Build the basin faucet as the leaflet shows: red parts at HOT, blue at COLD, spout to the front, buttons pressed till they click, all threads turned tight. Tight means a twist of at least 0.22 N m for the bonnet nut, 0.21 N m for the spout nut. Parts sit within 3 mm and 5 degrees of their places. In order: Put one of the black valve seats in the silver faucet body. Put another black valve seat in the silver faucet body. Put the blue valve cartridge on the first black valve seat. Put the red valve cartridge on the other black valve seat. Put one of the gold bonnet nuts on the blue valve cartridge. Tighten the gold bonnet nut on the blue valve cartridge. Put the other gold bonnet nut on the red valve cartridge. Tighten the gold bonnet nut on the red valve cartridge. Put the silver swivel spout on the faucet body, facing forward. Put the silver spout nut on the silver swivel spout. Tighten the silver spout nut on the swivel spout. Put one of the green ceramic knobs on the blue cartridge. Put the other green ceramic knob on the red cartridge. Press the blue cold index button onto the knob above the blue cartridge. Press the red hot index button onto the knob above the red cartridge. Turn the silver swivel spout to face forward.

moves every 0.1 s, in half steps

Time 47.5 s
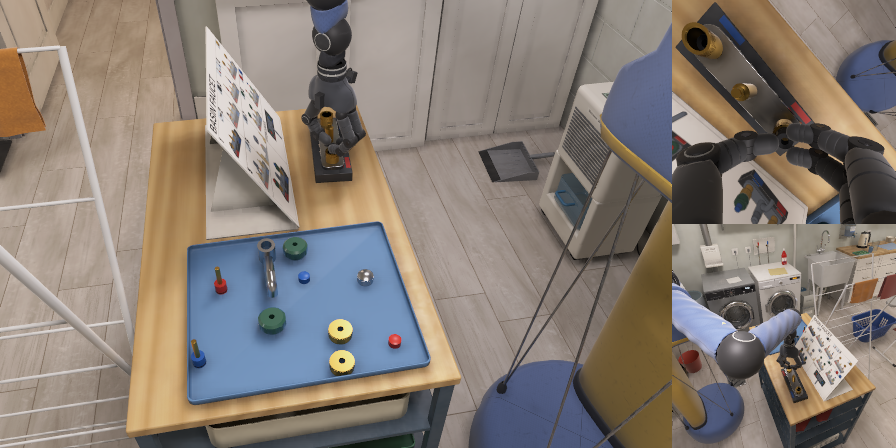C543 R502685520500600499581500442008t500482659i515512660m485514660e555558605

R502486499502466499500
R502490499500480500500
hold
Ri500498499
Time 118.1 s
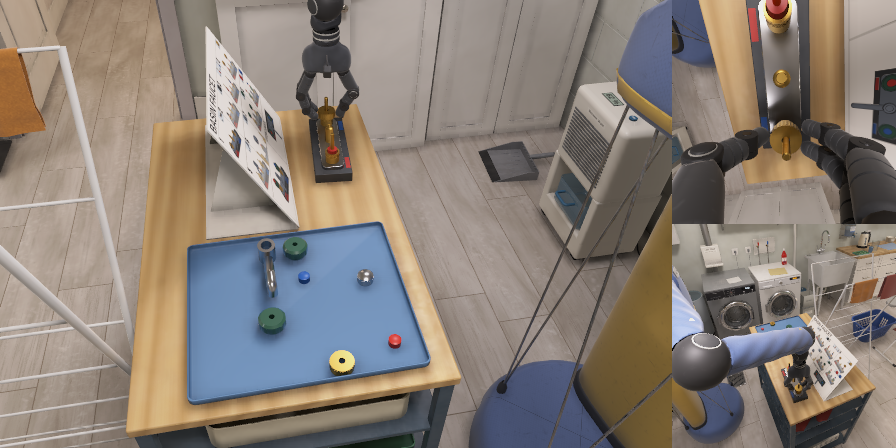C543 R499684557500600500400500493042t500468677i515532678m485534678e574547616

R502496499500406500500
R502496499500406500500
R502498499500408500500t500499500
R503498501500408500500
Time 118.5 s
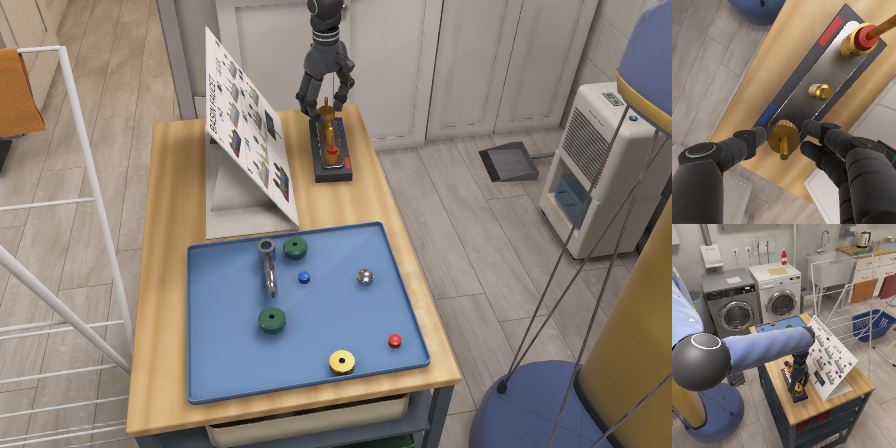C543 R499684558500600500429500429044t500466677i515532678m485533678e574547616

R500496500500408500500
R500496500500408500500
R502496499500408500500
R502496499500408500500
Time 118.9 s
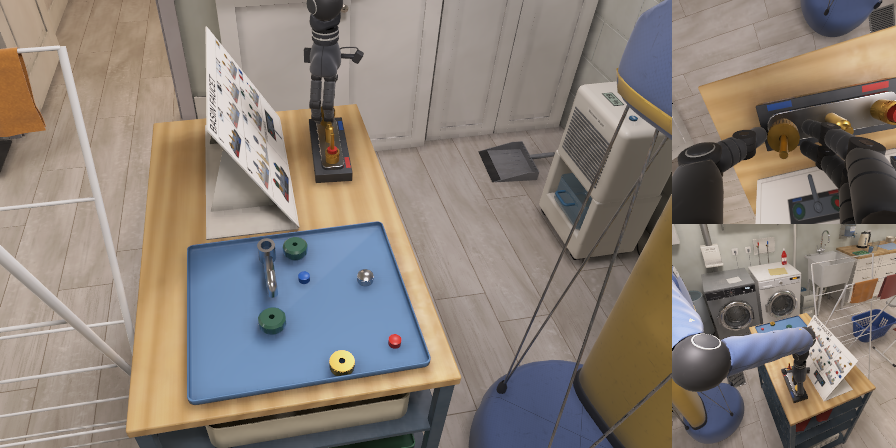C543 R498684558500600500493500400044t500466677i515532678m485533678e574547616

R502496499500408500500
R501498497500408500500
R501496497500408500500e493498499
R501496497500408500500
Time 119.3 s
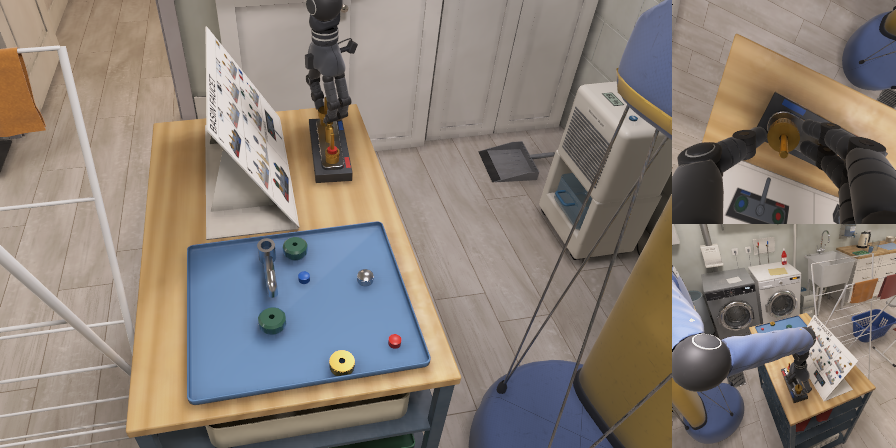C543 R498684558500600500558500418044t500466677i515532678m485533678e574547616

R500496496500402500500
R503498498500406500500
R503496498500406500500
R503496498500406500500
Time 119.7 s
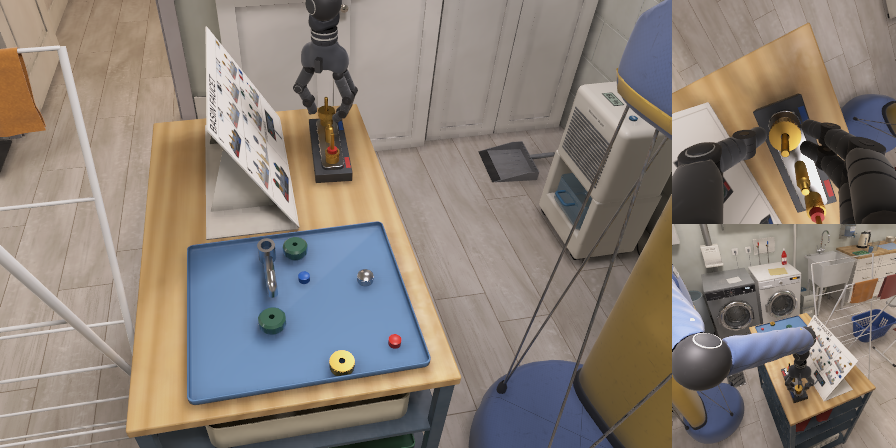C543 R498684558500600500598500478044t500466677i515532678m485533678e573547616

R502496496500406500500
R502496495500406500500
R502498496500408500500
R503498498500408500500
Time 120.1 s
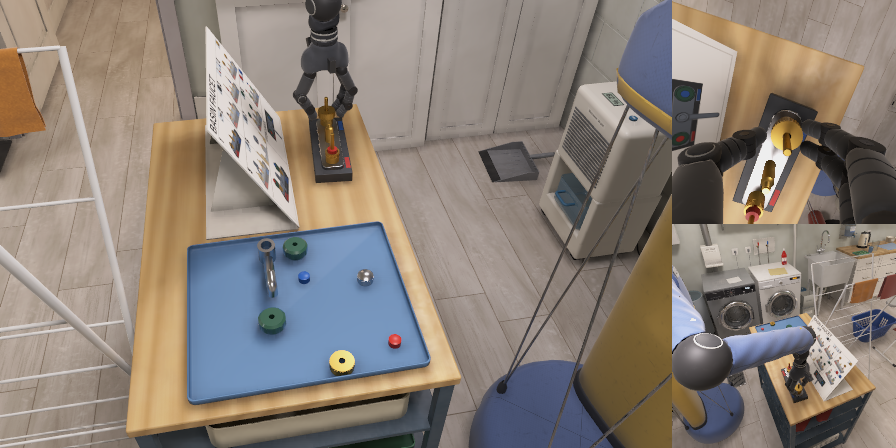C543 R498684557500600500588500548044t500466677i515532678m485533678e573547615

R505496497500408500500
R505496497500408500500
R503496498500408500500
R503496498500408500500
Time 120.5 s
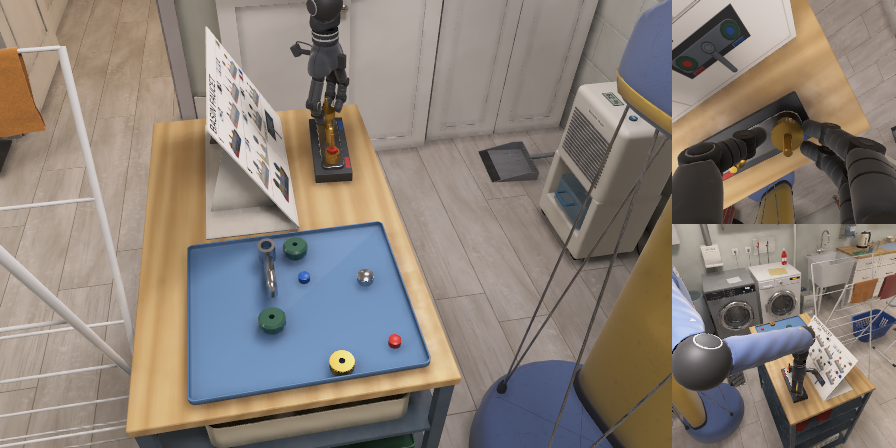C543 R498684557500600500544500590044t500466677i515532678m485533678e573547616

R503496498500406500500
R504498500500408500500
R504498500500426500500
R502496499500462500500
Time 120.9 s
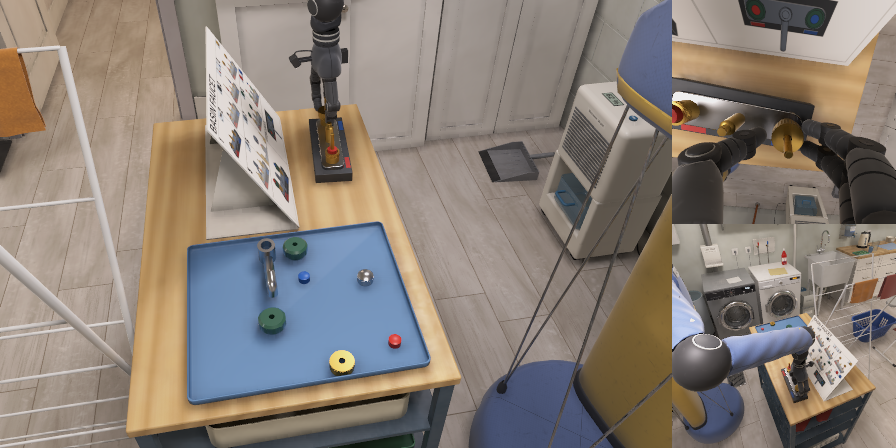C543 R499684557500600500471500596044t500466677i515532678m485533678e574547616

Re497494499
hold
R503496498
hold
